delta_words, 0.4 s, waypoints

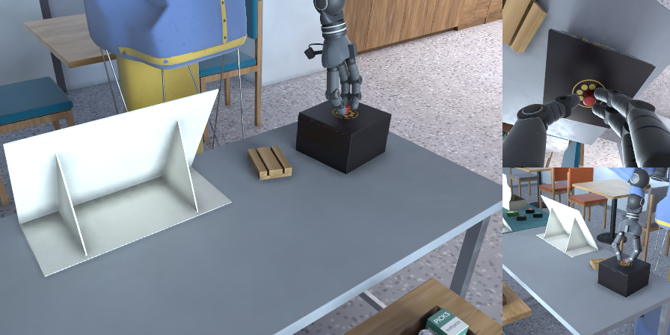R 242 514 1161, 21 97 -14, 55 0 84, 23, tips 0 -23 177, 15 23 178, -15 22 178. Camera 653, 0 52 85, 100 0 0

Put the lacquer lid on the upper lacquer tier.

R left 4 up 39 away 2 tipaway 0 open 1t500500500i500500501m500501499
